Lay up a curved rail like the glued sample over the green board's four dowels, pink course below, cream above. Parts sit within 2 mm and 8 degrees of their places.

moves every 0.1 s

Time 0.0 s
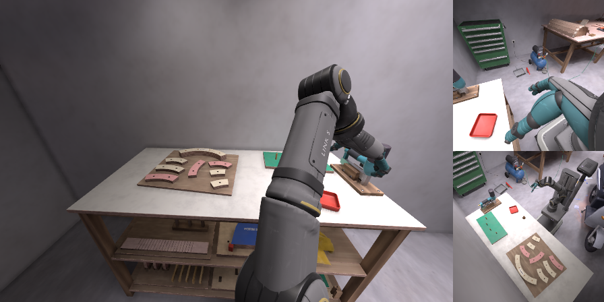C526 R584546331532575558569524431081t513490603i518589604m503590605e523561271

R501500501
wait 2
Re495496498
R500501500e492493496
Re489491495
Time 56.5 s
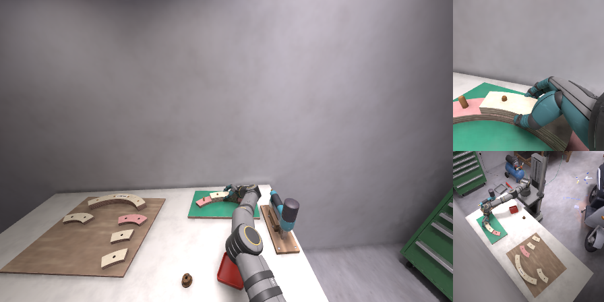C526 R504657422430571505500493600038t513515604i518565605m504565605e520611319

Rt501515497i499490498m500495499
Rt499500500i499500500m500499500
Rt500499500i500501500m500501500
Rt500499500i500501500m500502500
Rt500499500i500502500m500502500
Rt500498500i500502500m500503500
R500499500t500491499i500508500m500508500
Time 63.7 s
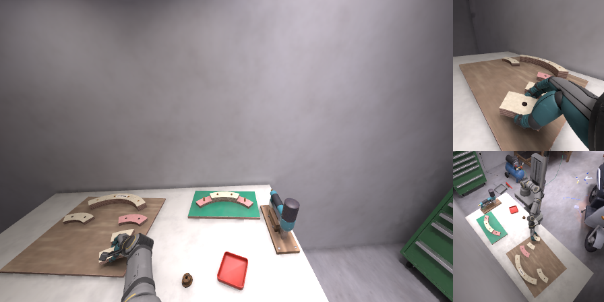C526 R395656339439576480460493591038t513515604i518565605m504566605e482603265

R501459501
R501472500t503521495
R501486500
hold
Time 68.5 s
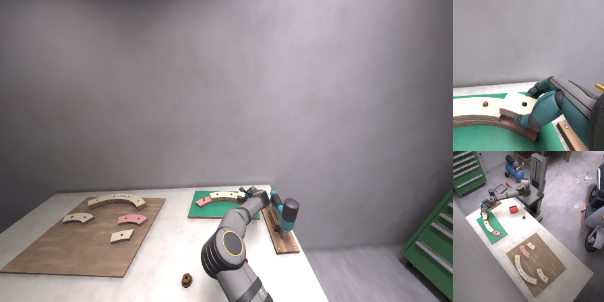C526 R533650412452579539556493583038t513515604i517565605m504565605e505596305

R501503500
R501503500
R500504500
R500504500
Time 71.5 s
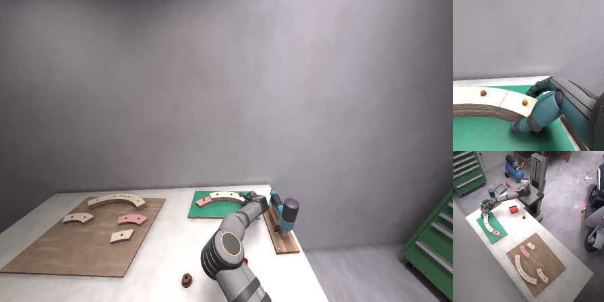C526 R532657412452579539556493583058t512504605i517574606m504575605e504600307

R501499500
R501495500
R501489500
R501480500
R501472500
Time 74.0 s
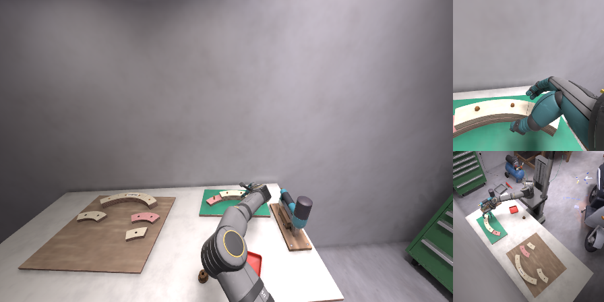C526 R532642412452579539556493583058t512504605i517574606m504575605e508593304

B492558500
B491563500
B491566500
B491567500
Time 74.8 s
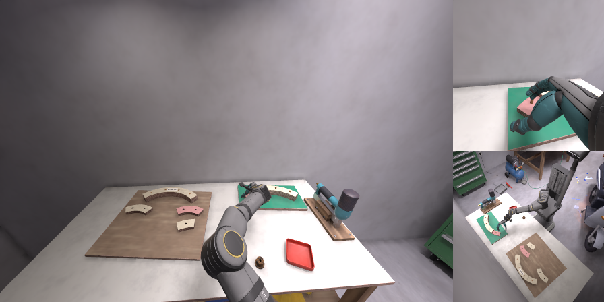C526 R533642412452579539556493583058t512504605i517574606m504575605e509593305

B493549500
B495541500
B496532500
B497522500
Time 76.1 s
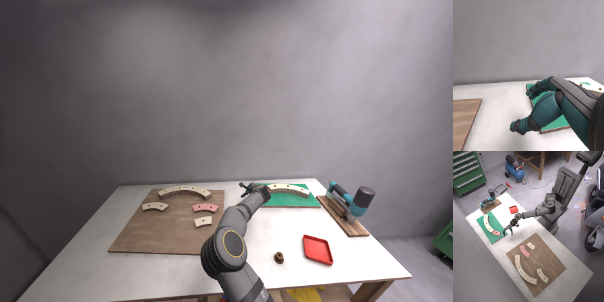C526 R532642411453580537555493583058t512504605i517574606m504575605e505593303

R478498490492492487500
R474499488491490485500
R472498487490490484500
R471498486490490483500
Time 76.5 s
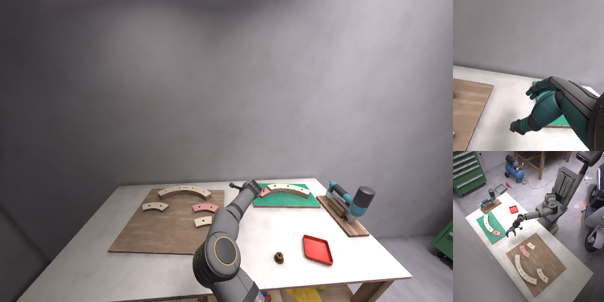C526 R523642407465591523543494590058t512504605i517574606m504575605e501594299

R471499486491490483500
R471499486492489483500
R471499486493489482500
R471499486493489482500
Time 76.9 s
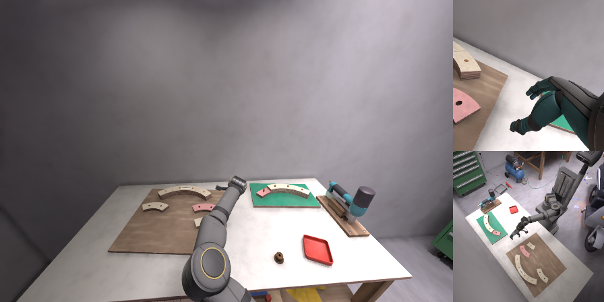C526 R513642401484598510529495595058t512504605i517574606m504575605e495597295

R471499486494489482500
R471500486495490482500
R471500485495490481500e489507486
R470500485496490481500e491503486
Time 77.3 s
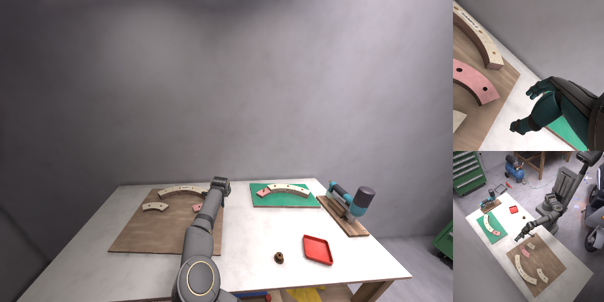C526 R503642396504600503517496598058t512504605i517574606m504575605e490600290

R471501485497489481500e492501486
R471502485497489481500e492503486
R471503485498489481500e492504486
R471504485499490481500e492506486
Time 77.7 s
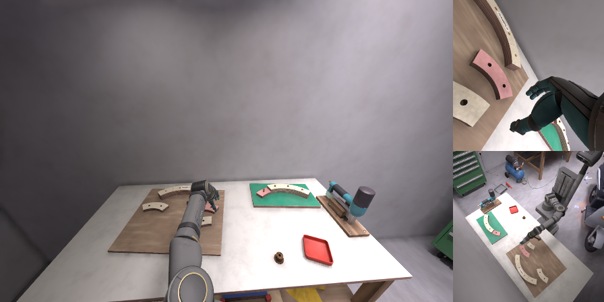C526 R492643389532595502500498600058t512504605i517574606m504575605e488601284

R472506485500490481500e492506486
R472508485500490481500e493506487
R474512485501489481500e492508487
R476516486501490482500e493510488
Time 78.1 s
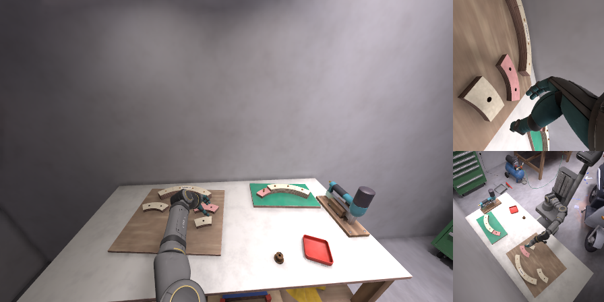C526 R482646384553584508487499599058t512504605i517574606m504575605e485604279

R481519489502491483500e494511490
R487520493502492485500e495512492
R493521496502494490500e496509496
R498520498501496494500e498505499
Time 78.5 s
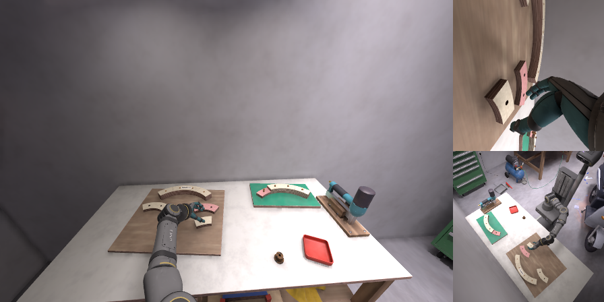C526 R477652381567572517476500597058t512504605i517574606m504575605e483608276

R500513500
hold
hold
hold
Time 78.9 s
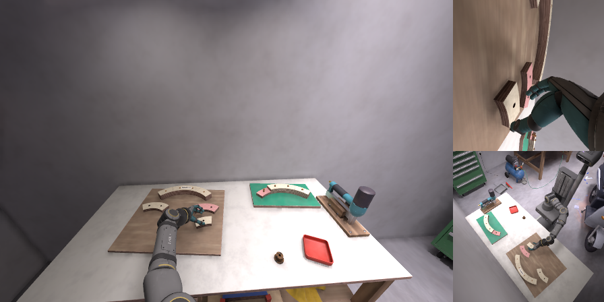C526 R476656381569570518475500597058t512504605i517574606m504575605e483608276

R502507500
R502514501e501500503
R502518501e501501504
R501516500t500502500i500498500m499497500e501500504
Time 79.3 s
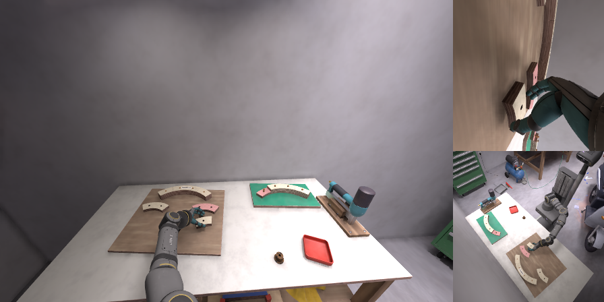C526 R477661381569570518475500597058t512504605i517574606m504575605e483609277

R500512500t500504500i500496500m499495500e500503502
R500508500
Rt500504500i500496500m500497500
Rt501500500i501500500m500499500
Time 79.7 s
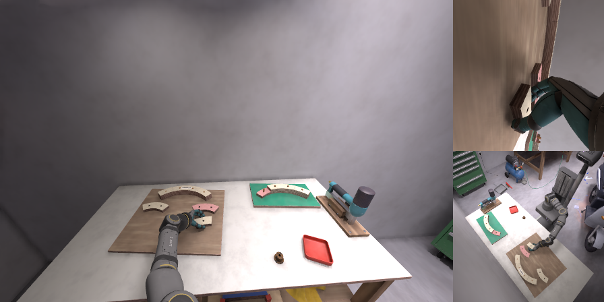C526 R476663381569570518475499597050t513508605i516572605m503570605e483610278

Rt500507500i501494500m500497500
Rt501516498i501488499m500494499
Rt501525495i501482498m500491498
Rt502527492i501479496m501489497
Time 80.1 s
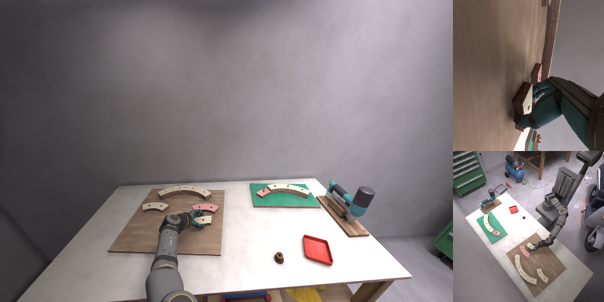C526 R476663381568570519474499597039t513516604i516568605m503567605e483610277

Rt501524493m501488497
R502501499t501525493i501478496m501485497
R502497499
R502491500t501526492
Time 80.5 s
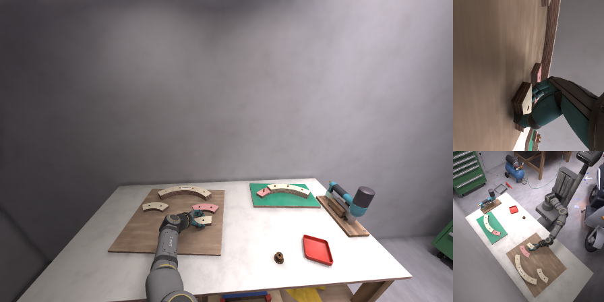C526 R477663381568571518475500597038t513515604i517565605m504565605e483609277

R501479500i500480496
R501466500t501522495i500486498m500490498
R501458500t501520495i500488498m500491498
R501458500
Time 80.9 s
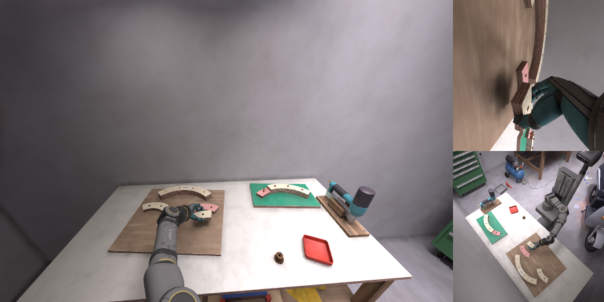C526 R477651381568571518475500597038t513514604i517565606m504565606e484604277

R501471500
hold
hold
hold
R510494506500499500500
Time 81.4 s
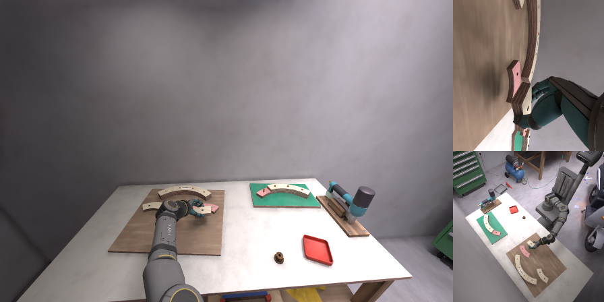C526 R477645381569571518475500597038t513514604i517565606m504565606e485601276

R521490512500498500500
R536490521500496501500
R547494527500494501500
R555498531501494500500
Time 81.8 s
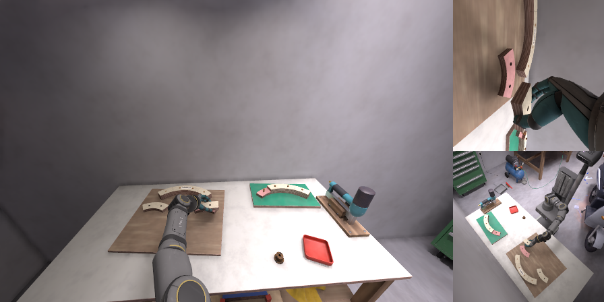C526 R488642388567571521470500595038t513514604i517565606m504565606e488596279

R557499532501494500500t502522495i500486497
R557500533501493500500
R557499533500493500500t502525494i499485497m500489497
R558499532500493500500t502528492i499483496
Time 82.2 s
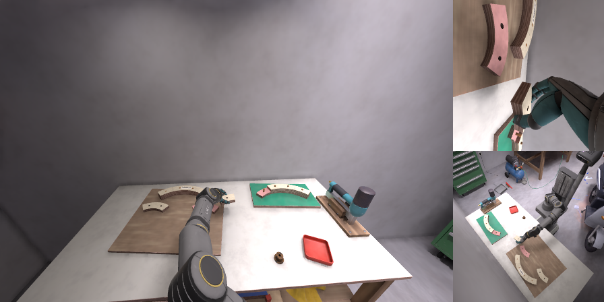C526 R508643400566571527462500593038t514514604i517565605m504565606e495590288

R558499532501493501500t502530491i499482496m500488497
R558500532501493501500
R557500533501493501500t502529491i500482496
R557500533500493500500
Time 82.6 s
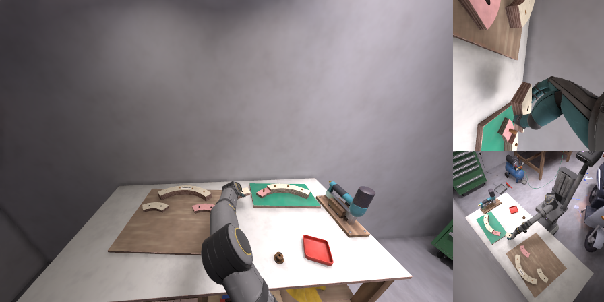C526 R527643411563571532455499590038t514514604i516565605m504564605e510584300

R556499532500493500500
R551498529501494501500
R546498525501495501500e533510521
R541501522501495501500e521517519
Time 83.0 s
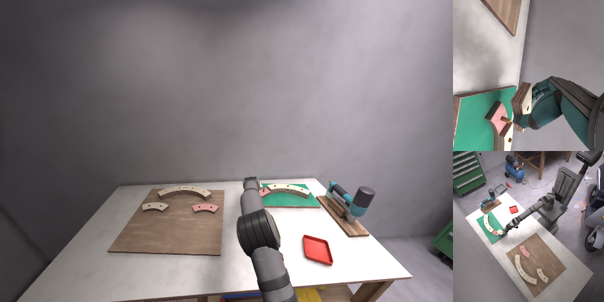C526 R548642424560571537448499586037t514515604i517565605m504565606e526585310

R538506521500495500500e511527520
R536509521500495500500e506535521
R525513516501495500500e502533517
R513515510e500525512
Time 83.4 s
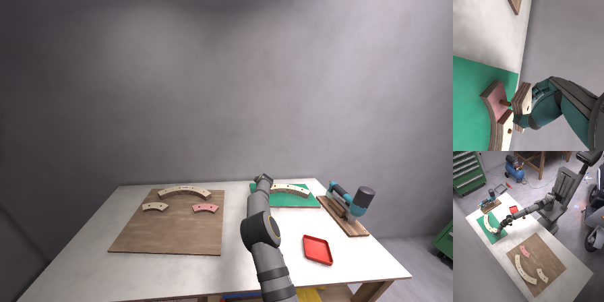C526 R561646431558571540443499582037t514515604i517565605m504565606e529596318

R505512504e499514506
Rt500523494i500486497m500491497e499506502
Rt500520495i500488497
R500500500
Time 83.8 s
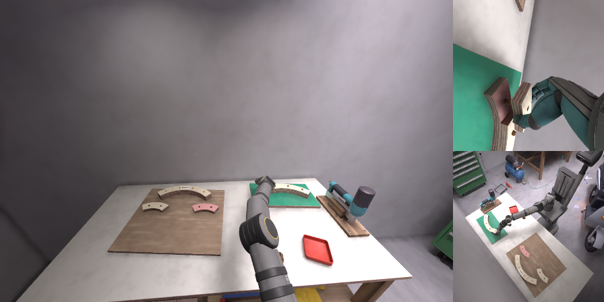C526 R563649432557570542442498582038t514514604i517565605m503564605e529599319

Ri500488498
R500500500500499500500
R500502500499499500500
R500503500498499499500
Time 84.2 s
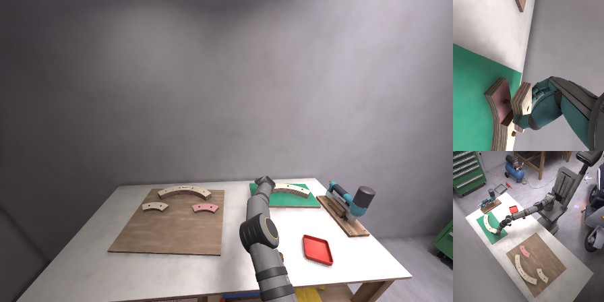C526 R563649432557571542442498581038t514514604i517565605m503564605e529599319

R500504500e496507502
R500504500e495507501
R500503500e496506501
R501504500e497505500
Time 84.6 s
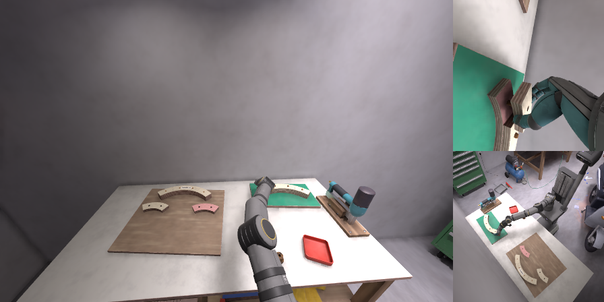C526 R562651432557571541441500581038t514514604i517565605m503564605e528602320

R501503500e497505501
R501504500e497505501
R500505500t500522495i500487498
R501504500
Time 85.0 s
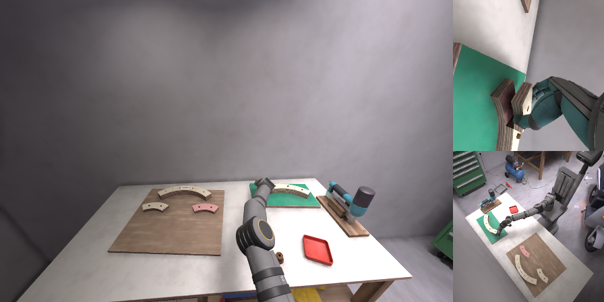C526 R562652432557571541441500581038t514514604i517565605m503564605e527604320

R501505500t500521496i500488498m501492498
R501505500
R501506500
R501506500
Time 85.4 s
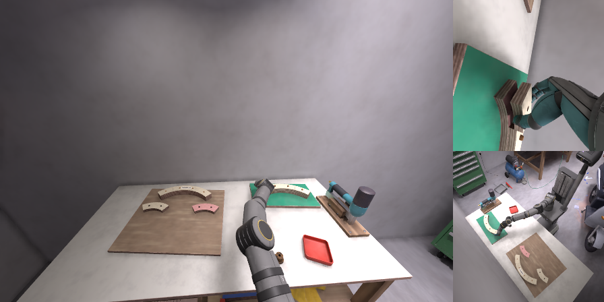C526 R562654432557571541441500581038t513514605i517565605m504564605e527604320

R501507500
R501506500
R501506501
R501504501
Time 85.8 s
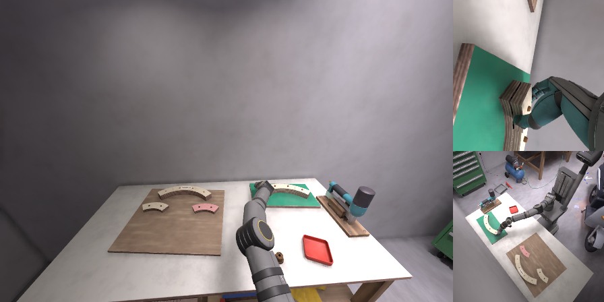C526 R563657432557571541441500581038t514514605i517565605m504564605e527605321

Rt500523495i500487498m500491498
Rt501526493i500485497m500490497
Rt501529491i500484496m500489497
Rt501530491i500483496
hold
Rt501524494i500486497m500491498
Rt500509498i500495499m500497499
Rt500499500i500501500m500501500
Rt500499500i500501500
Rt500499500i500502500m500502500
Rt500499500i500502500m500502500
Rt500495500i500505500m500505500
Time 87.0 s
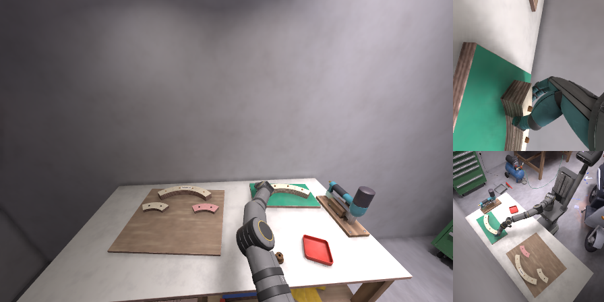C526 R563657432557571541441500581043t514511604i517567605m504567605e528606321

Rt499490500i500508500m500508500
Rt499493500i500506500
Rt499497500
hold
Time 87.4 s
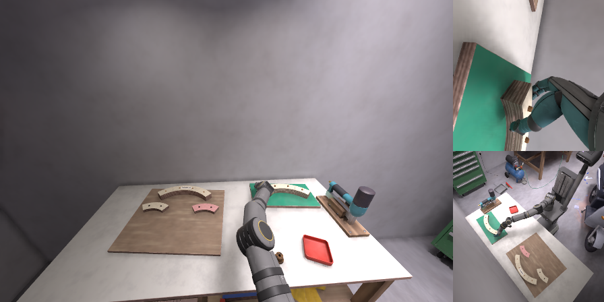C526 R563657432557571541441500581058t513504605i518574605m504574605e528606321

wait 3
R500498499
R500490499
R500480499
R500466499
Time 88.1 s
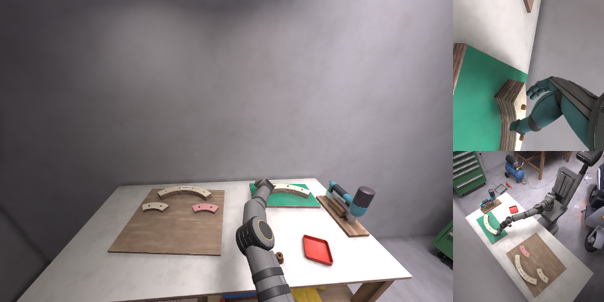C526 R562653432557571542441500581058t513504605i518574605m504574605e527604320

R501456498t500498500i500503500m500502500
R501448494t500493500i500508500m500508500
R502447487t500488499i500510500m500513500
R503454476t500488499i500509500m500512500
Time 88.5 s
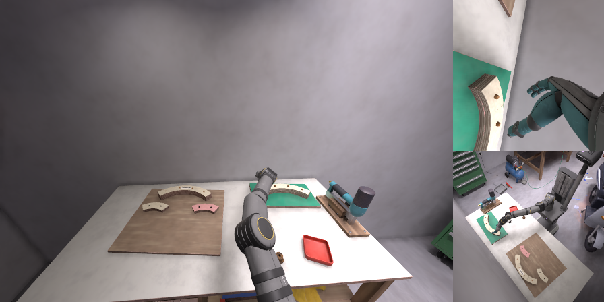C526 R563634429557571542441500581077t512495604i518583605m504585605e526597317

R504466465i500508499
R504480460i500504499
R504492460
R504499467
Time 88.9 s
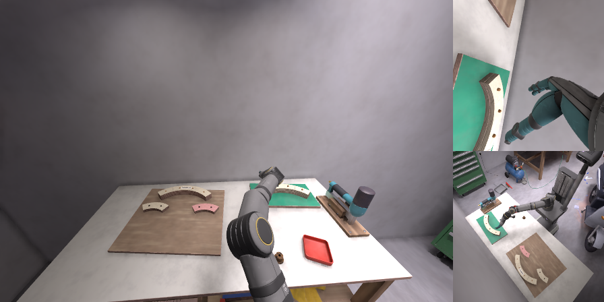C526 R564627415557570542441499581081t513490603i518589604m504589605e521584307

R503502474
R502502485
hold
hold
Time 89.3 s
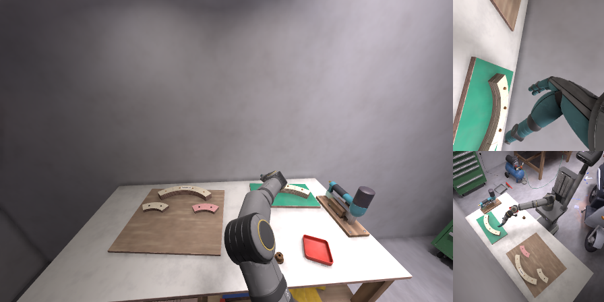C526 R565627410557570542441500581081t512489603i518589604m504589605e519579302

hold
hold
hold
hold
